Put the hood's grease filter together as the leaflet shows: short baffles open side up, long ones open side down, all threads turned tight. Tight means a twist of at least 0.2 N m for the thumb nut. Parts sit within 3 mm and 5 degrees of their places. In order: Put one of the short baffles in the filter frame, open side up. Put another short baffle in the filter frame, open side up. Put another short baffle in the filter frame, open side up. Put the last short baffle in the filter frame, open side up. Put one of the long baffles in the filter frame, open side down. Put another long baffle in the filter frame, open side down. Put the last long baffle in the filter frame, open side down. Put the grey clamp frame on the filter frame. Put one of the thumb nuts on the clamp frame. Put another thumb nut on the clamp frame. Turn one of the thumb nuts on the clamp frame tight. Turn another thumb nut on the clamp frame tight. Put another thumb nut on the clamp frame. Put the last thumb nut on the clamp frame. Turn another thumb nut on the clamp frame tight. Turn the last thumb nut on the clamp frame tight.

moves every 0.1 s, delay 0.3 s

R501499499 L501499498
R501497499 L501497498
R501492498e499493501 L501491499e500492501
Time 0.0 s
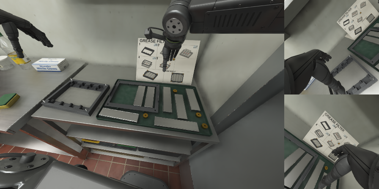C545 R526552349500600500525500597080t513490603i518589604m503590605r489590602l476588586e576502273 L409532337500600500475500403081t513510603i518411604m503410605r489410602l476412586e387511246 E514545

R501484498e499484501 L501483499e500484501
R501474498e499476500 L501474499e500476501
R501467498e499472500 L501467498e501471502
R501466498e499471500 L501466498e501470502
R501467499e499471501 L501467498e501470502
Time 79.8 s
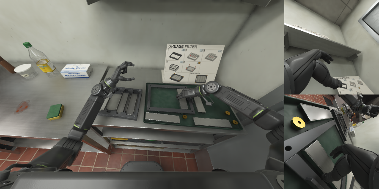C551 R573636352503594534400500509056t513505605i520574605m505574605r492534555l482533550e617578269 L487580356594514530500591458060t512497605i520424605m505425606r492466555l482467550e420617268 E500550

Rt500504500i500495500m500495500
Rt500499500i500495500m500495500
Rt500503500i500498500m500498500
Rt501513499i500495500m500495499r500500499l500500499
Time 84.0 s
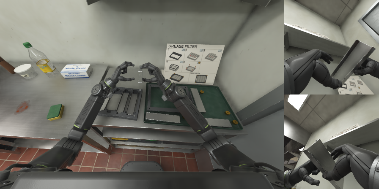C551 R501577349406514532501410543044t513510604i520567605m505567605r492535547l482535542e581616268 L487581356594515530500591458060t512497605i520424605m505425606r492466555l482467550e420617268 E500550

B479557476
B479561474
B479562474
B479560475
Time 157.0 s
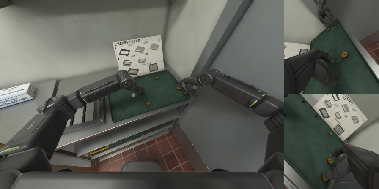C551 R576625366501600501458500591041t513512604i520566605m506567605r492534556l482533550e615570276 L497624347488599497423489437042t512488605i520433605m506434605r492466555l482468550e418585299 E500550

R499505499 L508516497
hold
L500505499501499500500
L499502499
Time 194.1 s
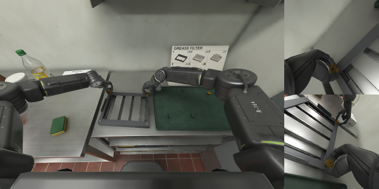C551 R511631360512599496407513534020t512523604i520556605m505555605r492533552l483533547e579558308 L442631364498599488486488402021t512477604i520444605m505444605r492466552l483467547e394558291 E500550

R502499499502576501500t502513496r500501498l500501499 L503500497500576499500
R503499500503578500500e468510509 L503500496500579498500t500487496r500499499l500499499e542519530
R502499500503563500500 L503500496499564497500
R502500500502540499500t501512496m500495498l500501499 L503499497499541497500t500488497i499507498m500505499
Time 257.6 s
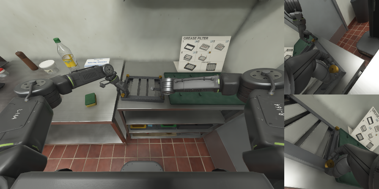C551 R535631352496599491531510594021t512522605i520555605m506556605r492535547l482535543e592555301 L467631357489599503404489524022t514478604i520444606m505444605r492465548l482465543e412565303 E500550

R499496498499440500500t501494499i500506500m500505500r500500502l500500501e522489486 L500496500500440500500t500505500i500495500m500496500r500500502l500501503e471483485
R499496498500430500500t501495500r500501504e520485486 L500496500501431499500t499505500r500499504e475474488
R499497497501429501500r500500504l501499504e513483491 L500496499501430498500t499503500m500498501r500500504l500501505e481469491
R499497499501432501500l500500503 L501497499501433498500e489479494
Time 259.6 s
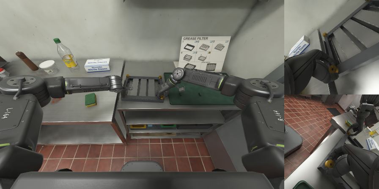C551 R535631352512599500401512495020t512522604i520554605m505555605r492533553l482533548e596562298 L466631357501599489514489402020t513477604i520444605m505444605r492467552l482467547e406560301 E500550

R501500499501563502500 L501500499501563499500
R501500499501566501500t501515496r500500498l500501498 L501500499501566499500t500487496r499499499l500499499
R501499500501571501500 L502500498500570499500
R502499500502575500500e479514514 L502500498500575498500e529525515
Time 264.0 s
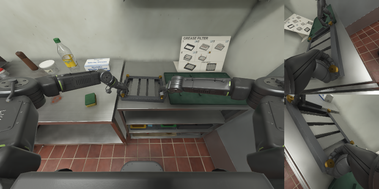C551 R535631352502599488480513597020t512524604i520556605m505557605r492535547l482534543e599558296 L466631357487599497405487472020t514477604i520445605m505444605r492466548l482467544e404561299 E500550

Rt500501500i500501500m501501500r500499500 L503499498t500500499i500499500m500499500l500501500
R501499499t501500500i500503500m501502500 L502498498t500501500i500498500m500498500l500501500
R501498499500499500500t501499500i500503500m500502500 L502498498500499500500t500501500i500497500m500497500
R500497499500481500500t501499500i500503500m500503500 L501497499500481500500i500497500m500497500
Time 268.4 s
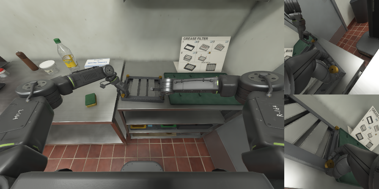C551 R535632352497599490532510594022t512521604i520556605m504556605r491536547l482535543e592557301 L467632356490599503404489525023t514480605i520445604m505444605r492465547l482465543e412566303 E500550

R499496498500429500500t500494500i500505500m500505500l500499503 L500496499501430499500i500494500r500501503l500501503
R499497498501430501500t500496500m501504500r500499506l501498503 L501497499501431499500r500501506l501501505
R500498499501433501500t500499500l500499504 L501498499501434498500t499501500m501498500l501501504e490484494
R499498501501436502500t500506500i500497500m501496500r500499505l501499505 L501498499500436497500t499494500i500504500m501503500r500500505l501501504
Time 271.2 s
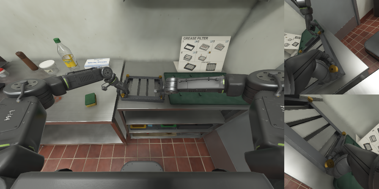C551 R536631352498599489514511598020t512523604i520555605m505555605r492534548l482534544e594554300 L466631357488599501401488506020t515477604i520445605m505444604r491465548l482466544e408564302 E500550

R500499499t501499500i500503500m500502500 L502498498i500497500m500497500
R500498499499486499500i500503500m500502500 L501498498500486501500t499500499i500497500m500497500
R500497499499463499500t501498500i500504500m500504500 L500497499500463501500t499501499i500496500m500496500
R499496498500442500500t501495500i500505500m500506500r500500502l500500501e522489486 L500496500500442501500t498503499i500495500m500496500r500500503l500501502e472484485
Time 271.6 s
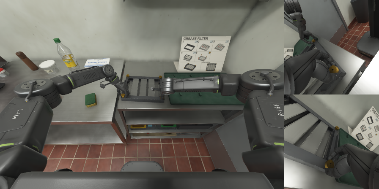C551 R535631352496599490532510594023t511521604i520556605m505557606r492534549l482534544e592555301 L467631356490599503403490524024t516480605i520444605m505443604r492466548l482466543e412566303 E500550

R499496498500431500500t501494500 L500496500500431500500t498504500m500497501r500501503l500501504e475475488
R499496498501429501500t501496500r500501504l501499504 L501496499501430498500m500498501r500500506
R500497499501432501500t501499500r500500504 L501497499501433497500e488477494
R500497500501435502500t500503500i500499500m500498500r500500505l501499504 L501498499501436497500t499499500i500501500m500501500r500500504l500500503e495490497
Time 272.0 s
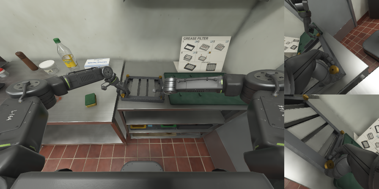C551 R535631352500599488504512599029t512518604i520561605m505561606r492534549l482534545e596554299 L467631356488599500401488495030t515482604i520440605m505439604r492466548l482466544e407564300 E500550

R499498501501436502500t500506500i500496500m500494499e501518499 L500499499501435498500t499495500i500504500m500505500e499498499
R499498501501434502500 L500499500501433499500
R499500499500431502500t500505500i500496500m500495500 L499500501502430499500i500504500m500505500
R500501497500426502500t500504500i500496500m500496500 L499501501502425500500t500497500i500504500m500499500
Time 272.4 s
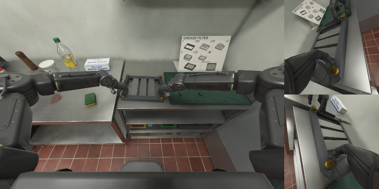C551 R535630352509599490436513575035t513515604i520563605m505563606r492534554l482532549e599549297 L466630356491599492429488430035t513485604i520437605m505437605r492466554l482467548e402555298 E500550

R498501497500435503500t500498500i500496500m500496500 L498501501502435500500t500497501i500504501m500499500
R498501497500455503500t500499500i500498500m501500500 L498501500502456500500i500499500
R498501497t500506499m500498500r500500499 L499501499501477500500t500496500
Rt501513497i499497499m500496498r500500497l500500498 Lt500497499i499502499m500503499
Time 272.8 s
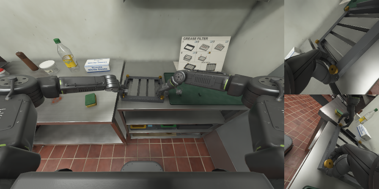C551 R535631352513599498402513514024t513521604i520558605m505557605r492534556l482532550e597560298 L467631356499599488494488401026t513480604i520442605m505441605r492467555l482467550e404559300 E500550

R500500498501510500500t501516496i499495499m500494498e503496500 L500500498500510501500t501492498i499506499m500505499r500499498l501500499
R499500500501535499500l501500498 L501500499500535500500t501491497i499507499m500506498r500500497l501500498e487493493
R499500500500556499500t502516496i500494499m500494498r500500498l501500498 L500500499500555500500t501493498m500503499
R500499500500566500500r500500498 L501499498500565500500t501492498m500503499r500500498l501500498
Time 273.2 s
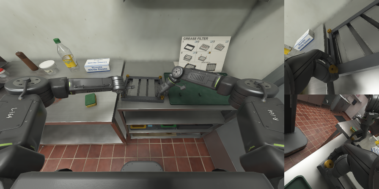C551 R535632352510599502403510476022t512521604i520556605m505555605r492534555l482532550e592564300 L467632356504599490531490406024t512478605i520442605m505440605r492467555l482467550e409562302 E500550

R500500500501567501500r500500498l500500498 L501499498501567500500t501491498r500500498l501500498
R500500499501566502500m499493498r500500498l500500498 L501499499501566499500t500490498i499506499m500504499r500500498
R500500499501565502500e508499494 L501499499501565499500t500489497i499507499m500505499r500500498l500500498e495496496
R500499499501566502500r499500498l500501498 L501499500501566499500t501488496i499507498m500506498r500500498l500500498
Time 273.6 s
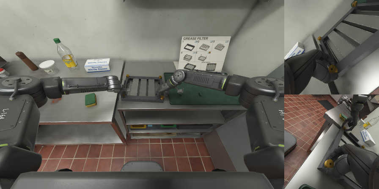C551 R535632352512599497403513521020t512522604i520555605m506555605r492534552l483532547e597559298 L467632356498599489487489402021t513477604i520444605m505442605r492466552l483467547e404559299 E500550

R501500500501569501500 L502499499501568499500r500500498
R501499501502572500500t504514496r500501498 L502499499501572499500r500499498
R501499501502576500500e477512516 L502499498500576498500e530525515
R501499500502568500500e472503519 L502499497500568498500t499487496m500503499l500499499
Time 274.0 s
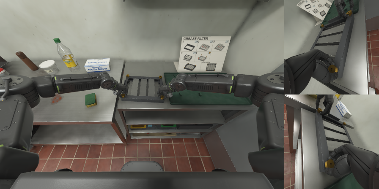C551 R535632352508599490439512579020t511523604i520555605m504556605r492534550l483533545e601555295 L467632356491599492426488434020t512476604i520444605m505442605r492467550l483467545e402558298 E500550

R501500500502547500500e475496517 L503499497499547498500
Ri498494498r499501499l500501499
Lt498486496r499499499l500499499
L502499498500504500500
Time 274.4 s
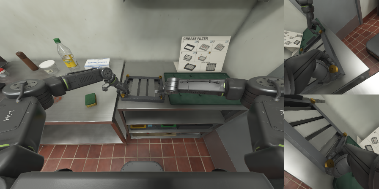C551 R535632352499599488511512599020t512523604i520556605m504555605r492534548l482533544e596559299 L466632357488599501401488503020t514477604i520445605m505444604r492466548l482467544e408564301 E500550

Lt498486496i500504499m501501500
Lr500499499l500499500
Lt498486496
Lt498485496
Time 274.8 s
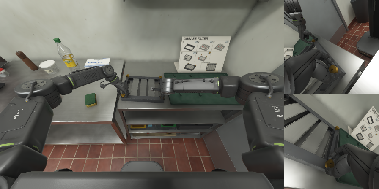C551 R536632352496599491531510594020t512522604i519555605m504555605r491535548l482534543e593558301 L467632356490599503403490524021t514478604i519446605m505444604r492465548l482466543e412566303 E500550

Rt502508498i500497499m500496498 Lt499492498i500502499
R501499499t500501500i500499500m500499500 Lt500499500i500501500m500501500
Rt500499500i500501500m500501500 L503498498t500501500i500499500m500499500
R501498499t500499500i500502500m500502500 L502498498t500501500i500498500m500498500
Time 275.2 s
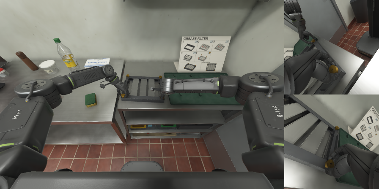C551 R536632352497599491532510594020t512522604i519555605m504555605r491535547l482534543e593558301 L467632356490599503404490525021t513478604i520446605m506444604r491464547l482465543e412566303 E500550

R500498499500490500500t500498500i500502500m500502500 L501497499500489501500t500501500i500497500m500497500
R500497499500467500500t500498500i500503500m500503500e513493492 L500497499500467501500t500501499i500496500m500496500
R499496499500446500500t501494500i500505500m500506500r500500501l500500501 L500496500500445500500t499503499i500493500m500495500r500502502l500502502
R499496498500433500500t501495500i500505500m501506500r500499503l500499504 L500496499500433500500t499504500m500496501r500503503l500501502e472476485
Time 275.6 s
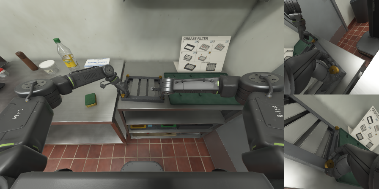C551 R536631352497599490532510594023t511520604i520557605m504556605r491535547l482534543e593558301 L467632356490599503404490525025t514482605i520445605m506443604r491464547l482465543e412566303 E500550

R499496498500429500500t501497500 L500496499500429499500t499502501m500497501r500501505l501502505e481469491
R500498498501430500500r500499505 L500497499500431498500i500498501r500500503l501501503e490473496
R500498500501433501500t500503500i500499500m500499500r500499506l501499504 L501498499501434497500t500498500i500500501m500501500r500500506l501501505e493488496
R500498501501435502500t500506500i500496500m500495500 L501499500501435498500t500493500i500504501m500505500r500500504
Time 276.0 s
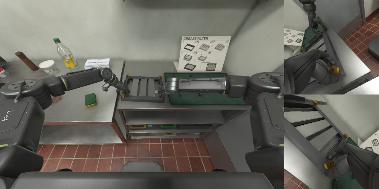C551 R535631352502599489489512599033t512516604i520562605m504562605r491535548l482534544e598555297 L467631356488599498403488480033t513484604i520439605m506438605r492466549l482466544e405562299 E500550

R499498501501435502500 L500499500502434498500i500506500
R498499499501433502500t500505500i500495500m500495500 L499499501502431499500i500507500m500505500
R499500498500428502500t500504500i500496500m500495500 L499500501502427500500t500495500i500506500m500501500e521513513
R498501497500432502500t500504500i500496500m500495500 L499501501502432500500t500497499i499502499m499503499
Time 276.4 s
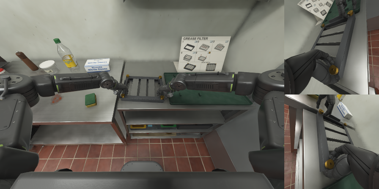C551 R535631352510599492425513565032t512517604i520562605m505562605r492533555l482532549e599552296 L467631356492599490440488421033t513483605i520438606m506438605r492467555l482467549e402556298 E500550

R498501497500451503500t500503499i500499499m500499499 L498501500502452500500t500493498i499503498m499505498r500500498l500500498
R498501497500473502500t501508498i500496499m500497498r500500498l500501499 L498501499t501488496i498506498m499507497
R499501497t501514496i499495499m500496498l500500498 Lt501489497i499505499r500500497
R499501498500505500500t501515496i499495499r500500497l501500498 L499500498500505501500t501491497m500504499l501500498
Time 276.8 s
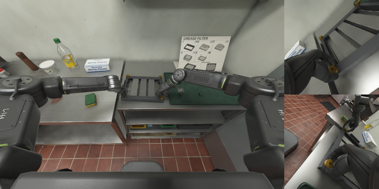C551 R535631352512599500401512499022t513522605i520558605m505557606r492533556l482532550e595561299 L467631356501599488509488401022t513477605i521444606m506441606r492466555l482467550e406560301 E500550

R499501499500530499500t501515496i499494499m500494499l501500498e513492493 L500501499500529500500t501492498r500500498e490494494
R499501499500552499500r500500498l501500498 L500501499500551500500t501491498r500500498l501500498
R499500500501565499500r500500498l500500498e522475488 L501500498500564500500t500489498i499506499m500505499r500500498l500500498
R499500500501568501500r500500498l500500498 L501500498500568500500t500488497m500506499r500500498e485488491
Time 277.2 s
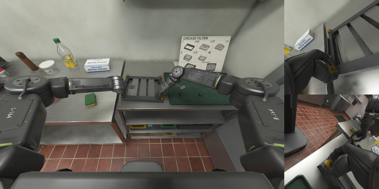C551 R535631352510599502403510477020t513522604i520556605m505556604r492533554l482533548e592563300 L466631356503599490530490405021t513476604i520444605m505442605r492466553l482467548e408561302 E500550

R500500500501566502500r500500498l500500498e507468496 L501500499500567500500t500488496i499507498r500500498l500500498
R500500499501564502500 L501500499500565499500m500507498r500500498
R500500499501563502500m500495498r500500498l500501498 L501500500501564499500t500489497r500499498l500499498
R500500499502566501500 L501500500501566498500
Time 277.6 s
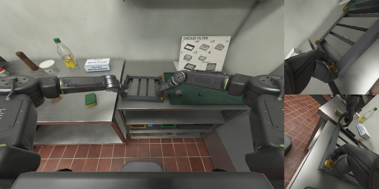C550 R536631353512599496407513535020t512523604i520556605m505555605r492533551l482533546e598556298 L467631357496599489473489404020t513476604i520444605m505442605r492466550l482467546e403558299 E500550

R500500500502570501500 L501500499501569498500
R501500500503575501500t503514496m500493498r500501499l500501499 L501500498500574498500
R501500501503573501500 L502499498500572497500t498486496m501504499r500499499l500499499
R501500500503554500500e479512513 L502500498499554497500
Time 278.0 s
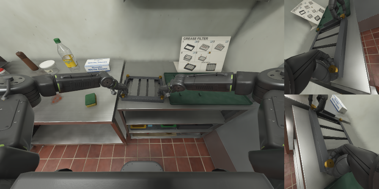C551 R536632352507599489450513586020t511524604i520556605m505556605r492533549l482534544e599551297 L467632356489599493418487444020t513477604i520445605m505443605r492466548l482466544e403558299 E500550

Rt502510498i499495499m500495499 Lt498490497i500504499m500503499
Rt500503500i500499500m500499500 Lt500497500i500501500m499501500r500500501l500501501
R500499500t500500499i500501500m500501500 L503499498500505500500t501500500i500499500m499499500r500501501l500501501
Rt500500499i500502500m500502500 L503498499t500501500i500498500m500498500
